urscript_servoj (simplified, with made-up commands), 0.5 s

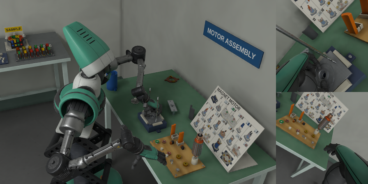R joints -11 66 46 118 88 -85 -12, 409 -410 169, 1 1 -100, 90 43 1, 96, tips 16 -23 118, 21 116 118, 4 117 119, -12 117 116, -28 113 96. L joints 107 40 -107 131 -123 94 -69, 410 103 48, -7 7 -100, -94 -34 4, 18, tips 17 -25 107, 17 -70 109, 6 -45 63, -10 -44 56, -22 -42 51. Torso joints 229. Base. Camera 414 -1354 1161, -6 84 -54, 100 9 3
right: servoj([-0.1874, 1.1476, 0.7997, 2.0537, 1.5389, -1.4868, -0.2168])
right: rq_move(0)
right: set_thumb([0.016, -0.023, 0.118])
right: set_index([0.021, 0.116, 0.118])
right: set_middle([0.004, 0.117, 0.119])
right: set_ring([-0.012, 0.117, 0.116])
right: set_little([-0.028, 0.113, 0.096])
left: servoj([1.8632, 0.6997, -1.8698, 2.2824, -2.1497, 1.6392, -1.2053])
left: rq_move(208)
left: set_thumb([0.017, -0.025, 0.107])
left: set_index([0.017, -0.070, 0.109])
left: set_middle([0.006, -0.045, 0.063])
left: set_ring([-0.010, -0.044, 0.056])
left: set_little([-0.022, -0.042, 0.051])
set_torso([0.229])
set_base([0.000, 0.000, 0.0000])

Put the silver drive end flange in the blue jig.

right: servoj([-0.1870, 1.1485, 0.7994, 2.0534, 1.5392, -1.4865, -0.2164])
right: set_thumb([0.015, -0.023, 0.118])
right: set_ring([-0.012, 0.117, 0.115])
right: set_little([-0.029, 0.114, 0.096])
left: servoj([1.8624, 0.7011, -1.8704, 2.2831, -2.1509, 1.6367, -1.2053])
left: rq_move(197)
left: set_thumb([0.017, -0.022, 0.106])
left: set_index([0.016, -0.072, 0.107])
left: set_middle([0.006, -0.044, 0.068])
left: set_ring([-0.010, -0.042, 0.061])
left: set_little([-0.021, -0.040, 0.055])
set_base([0.000, 0.000, -0.0001])
